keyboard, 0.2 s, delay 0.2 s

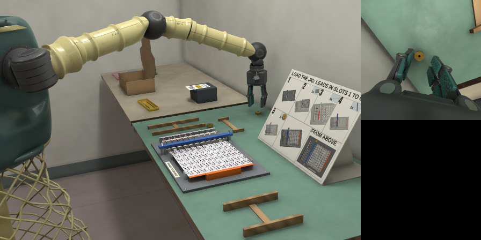R 312 581 1818, 0 100 0, -89 0 46, 45. Base. Camera 642, -2 33 94, 100 7 0

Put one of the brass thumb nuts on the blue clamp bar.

> d3 f16 s3 x7
